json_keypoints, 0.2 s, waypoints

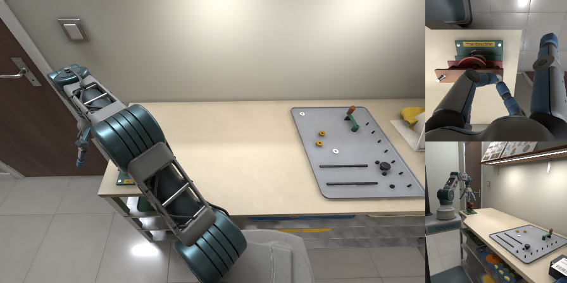R 462 491 170, 0 0 -100, 73 69 0, 5, tips 0 -11 156, 109 0 150, 0 13 156, -98 0 156. Base. Head -3 52. Camera 15 160 734, 62 -3 -78, -5 -100 0
{"arm": {"points": [462.7, 491.1, 289.8, 453.1, 482.7, 169.9, 471.3, 499.9, 169.8], "thumb": [0.0, -10.8, 156.4], "index": [108.8, 0.0, 150.4], "middle": [0.0, 13.2, 155.9], "ring": [-98.3, 0.0, 155.5]}, "base": [0.0, 0.0, 0.000], "head": [-0.050, 0.899]}

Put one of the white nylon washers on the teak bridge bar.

{"arm": {"points": [462.8, 491.1, 290.0, 451.5, 481.1, 170.0, 473.1, 501.6, 170.0], "thumb": [0.0, -16.8, 156.4], "index": [114.8, 0.0, 146.4], "middle": [0.0, 16.2, 155.9], "ring": [-113.3, 0.0, 146.5]}, "head": [-0.049, 0.900]}
